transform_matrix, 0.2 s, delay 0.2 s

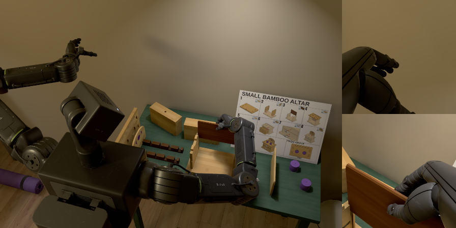R 613 -261 218, 3 50 -86, 97 20 14, 2, tips 13 32 104, 18 47 105, 3 44 105, -10 41 102, -23 42 91. L 539 272 620, 86 -27 -43, -41 -87 -28, 81, tips 13 10 103, 18 -89 104, 3 -89 105, -11 -90 102, -24 -88 86. Base. Camera -416 -428 1342, 66 25 -70, 30 -95 -6
right matrix: -0.245 0.969 0.025 0.613 0.840 0.199 0.504 -0.261 0.484 0.145 -0.863 0.218; gripper: 0.002; thumb: 0.013 0.032 0.104; index: 0.018 0.047 0.105; middle: 0.003 0.044 0.105; ring: -0.010 0.041 0.102; little: -0.023 0.042 0.091
left matrix: 0.300 -0.407 0.863 0.539 -0.415 -0.870 -0.266 0.272 0.859 -0.278 -0.429 0.620; gripper: 0.081; thumb: 0.013 0.010 0.103; index: 0.018 -0.089 0.104; middle: 0.003 -0.089 0.105; ring: -0.011 -0.090 0.102; little: -0.024 -0.088 0.086
base: 0.000 0.000 0.000

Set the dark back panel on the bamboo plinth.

right matrix: -0.237 0.971 0.027 0.612 0.841 0.191 0.506 -0.262 0.486 0.142 -0.862 0.168; gripper: 0.000; thumb: 0.011 0.043 0.100; index: 0.017 0.040 0.103; middle: 0.003 0.042 0.104; ring: -0.010 0.038 0.101; little: -0.023 0.043 0.091
left matrix: 0.298 -0.407 0.863 0.539 -0.415 -0.870 -0.267 0.272 0.859 -0.279 -0.428 0.620
